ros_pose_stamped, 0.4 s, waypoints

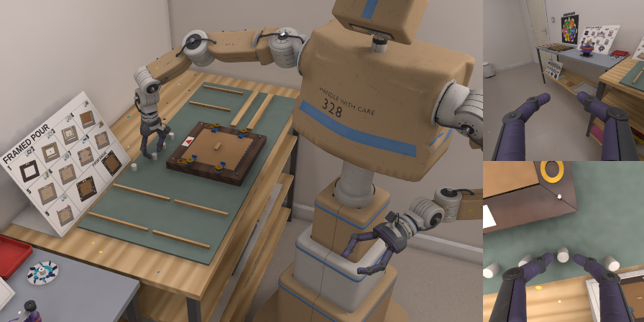R 243 -687 841, 0 0 -100, 100 8 0, 31, tips 0 -24 146, 0 23 147. L 331 179 969, 90 -33 -27, -35 -94 0, 42, tips 0 30 146, 0 -29 147. Base. Camera 1165 511 1937, -61 -51 -61, -65 76 1
right_pose: {position: {x: 0.2426, y: -0.6871, z: 0.8409}, orientation: {x: 0.679, y: 0.734, z: 0.000, w: 0.001}}
right_gripper: {position: 0.0306}
right_thumb: {thumb_x: 0.0000, thumb_y: -0.0240, thumb_z: 0.1461}
right_index: {index_x: 0.0000, index_y: 0.0232, index_z: 0.1468}
left_pose: {position: {x: 0.3315, y: 0.1794, z: 0.9693}, orientation: {x: 0.785, y: -0.140, z: 0.595, w: 0.107}}
left_gripper: {position: 0.0422}
left_thumb: {thumb_x: 0.0000, thumb_y: 0.0297, thumb_z: 0.1462}
left_index: {index_x: 0.0000, index_y: -0.0292, index_z: 0.1467}
base: {forward: 0.0000, left: 0.0000, turn_left: 0.000}

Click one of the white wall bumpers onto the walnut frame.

right_pose: {position: {x: 0.2431, y: -0.6874, z: 0.8330}, orientation: {x: 0.679, y: 0.734, z: 0.000, w: 0.001}}
right_gripper: {position: 0.0196}
right_thumb: {thumb_x: 0.0000, thumb_y: -0.0181, thumb_z: 0.1461}
right_index: {index_x: 0.0000, index_y: 0.0182, index_z: 0.1468}
left_pose: {position: {x: 0.3313, y: 0.1793, z: 0.9694}, orientation: {x: 0.784, y: -0.139, z: 0.595, w: 0.108}}
left_gripper: {position: 0.0425}
left_thumb: {thumb_x: 0.0000, thumb_y: 0.0299, thumb_z: 0.1459}
left_index: {index_x: 0.0000, index_y: -0.0297, index_z: 0.1465}
base: {forward: 0.0001, left: 0.0001, turn_left: 0.000}
